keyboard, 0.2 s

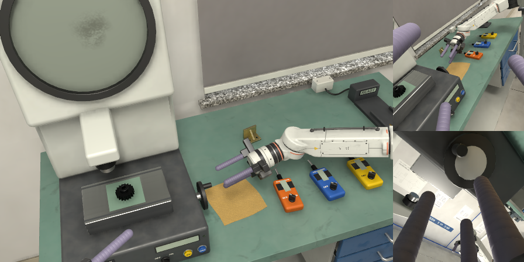R 19 913 815, -91 21 -35, 19 98 7, 55. L -151 669 395, 61 12 79, 79 6 -61, 116. Camera 1048, -5 66 75, 100 7 0

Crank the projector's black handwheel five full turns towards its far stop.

R> f1 w1
